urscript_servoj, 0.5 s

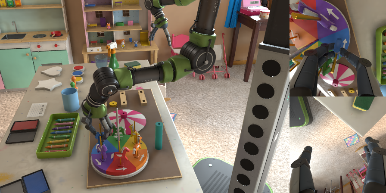R joints 2 49 28 -1 -116 -2, 651 -239 176, 2 0 -100, 100 0 2, 126, tips 0 -75 146, 12 74 147, -12 74 147. L joints 63 1 89 23 -67 133, 298 584 92, -12 -5 -99, 93 35 -13, 6, tips 0 11 145, 12 -12 146, -12 -13 146. Torso joints 748. Base. Camera -336 1076 707, 56 -66 -50, -76 -65 0
servoj([0.0292, 0.8622, 0.4859, -0.0224, -2.0256, -0.0319]) # right
rq_move(0) # right
set_thumb([0.000, -0.075, 0.146]) # right
set_index([0.012, 0.074, 0.147]) # right
set_middle([-0.012, 0.074, 0.147]) # right
servoj([1.1012, 0.0257, 1.5594, 0.4073, -1.1759, 2.3200]) # left
rq_move(243) # left
set_thumb([0.000, 0.011, 0.145]) # left
set_index([0.012, -0.012, 0.146]) # left
set_middle([-0.012, -0.013, 0.146]) # left
set_torso([0.748])
set_base([0.000, 0.000, 0.0000])

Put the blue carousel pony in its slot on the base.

servoj([1.1001, 0.0233, 1.5704, 0.4056, -1.1835, 2.3252]) # left
rq_move(232) # left
set_thumb([0.000, 0.014, 0.145]) # left
set_index([0.012, -0.015, 0.147]) # left
set_middle([-0.012, -0.016, 0.146]) # left
set_base([0.000, 0.000, -0.0003])
